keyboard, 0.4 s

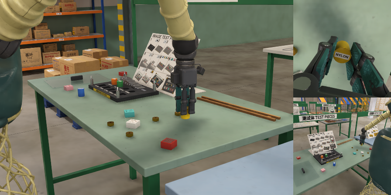R 124 382 1196, 0 100 0, 31 0 -95, 29. Base. Camera 466, -1 27 96, 100 3 0

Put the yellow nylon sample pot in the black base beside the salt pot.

> a17 r14 w37 q1 x29
